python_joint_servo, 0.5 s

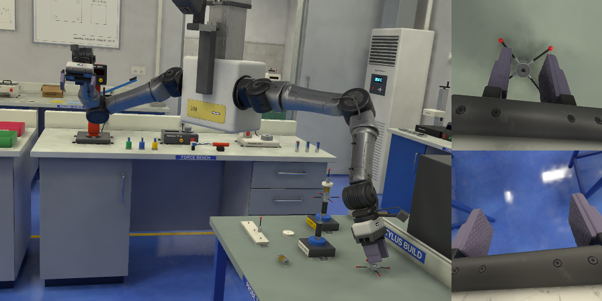R joints 46 49 -13 120 -96 82 -4, 504 -255 1203, 52 64 -57, 79 -61 4, 94. L joints 48 97 -96 77 70 -39 -88, 225 826 846, 0 45 -89, 100 1 0, 36. Torso joints 359. Base. Camera 1478 1315 1384, -74 -64 -21, -66 75 8
right.servo_j([0.810, 0.861, -0.232, 2.099, -1.680, 1.426, -0.070])
right.gripper.move(0.094)
left.servo_j([0.840, 1.685, -1.679, 1.345, 1.226, -0.682, -1.528])
left.gripper.move(0.036)
torso.move(0.359)
base.move(0.000, 0.000, 0.000)

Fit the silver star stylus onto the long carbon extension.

left.servo_j([0.818, 1.646, -1.698, 1.308, 1.224, -0.658, -1.500])
